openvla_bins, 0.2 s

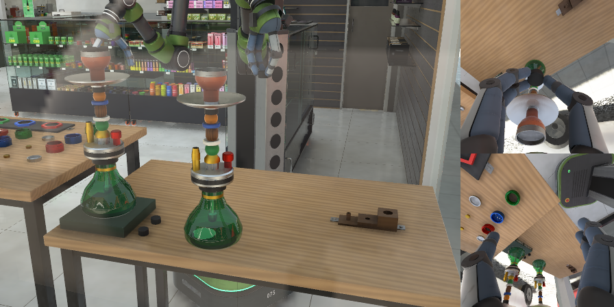R -420 -322 1685, 10 98 17, 83 -18 54, 126, tips 0 -72 145, 12 71 146, -12 71 147. L 83 -206 1154, 0 95 31, 55 25 -80, 19, tips 0 17 146, 12 -19 147, -12 -18 147. Base. Camera 1277, 0 -95 -31

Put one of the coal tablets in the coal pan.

128 128 128 128 128 128 255 128 128 128 128 128 128 128 128 128 104 118 101 128 128 128 7 128 128 128 128 128 128 128 128 128 128 128 128
